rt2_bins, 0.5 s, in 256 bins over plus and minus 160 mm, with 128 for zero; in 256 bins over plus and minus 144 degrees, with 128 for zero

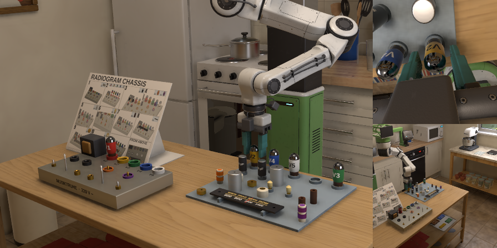R 455 179 62, 0 0 -100, 0 -100 0, 46. Base. Camera 1754 1078 608, -71 -65 -27, -66 75 -5

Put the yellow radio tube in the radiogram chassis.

0 128 128 128 128 128 128 199 128 128 128
